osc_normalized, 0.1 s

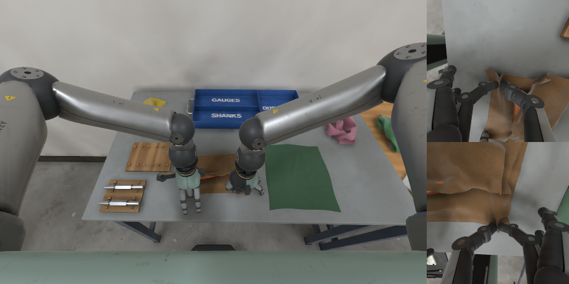R 372 -95 26, -1 1 -100, 13 -99 -1, 0, tips 0 -10 143, 23 77 145, 0 7 143, -23 77 145. L 375 80 26, -5 0 -100, 99 10 -5, 0, tips 0 11 144, 23 -79 145, 0 -5 143, -23 -77 145. Base. Head 0 54. Camera 129 0 669, 58 0 -81, 0 -100 0

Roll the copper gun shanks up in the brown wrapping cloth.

[-0.047, 0.012, -0.004, 0.004, -0.002, -0.053, 1.00, 0.000, 0.000, 0.000, 0.000, 0.000, 0.000, 0.000, 0.000, 0.000, 0.000, 0.000, 0.000, -0.027, 0.013, -0.002, -0.003, -0.003, -0.050, 1.00, 0.000, 0.000, 0.000, 0.000, 0.000, 0.000, 0.000, 0.000, 0.000, 0.000, 0.000, 0.000, 0.000, 0.000, 0.000, 0.000, 0.000]
